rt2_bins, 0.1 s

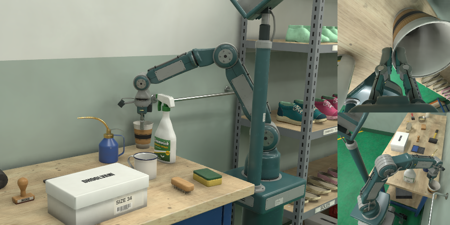R 424 328 106, 9 -8 -99, 74 -66 12, 4. Base. Camera -1034 1440 551, 74 -64 -20, -65 -76 3

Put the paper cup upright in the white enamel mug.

0 127 128 130 128 128 128 255 128 128 128
